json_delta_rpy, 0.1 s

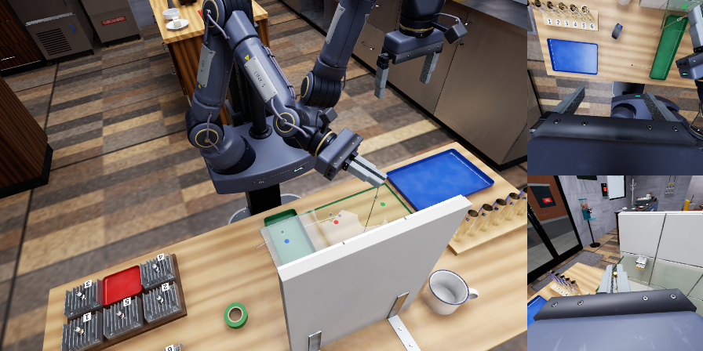R 537 78 1173, 85 47 -24, 49 -87 0, 7. L 381 232 1261, 0 0 -100, 0 -100 0, 110. Camera 879 -248 1673, -66 17 -73, 35 93 -10

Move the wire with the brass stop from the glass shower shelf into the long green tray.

{"right": {"position": {"x": 0.1, "y": -0.3, "z": 21.0}, "grip": 0.00}}
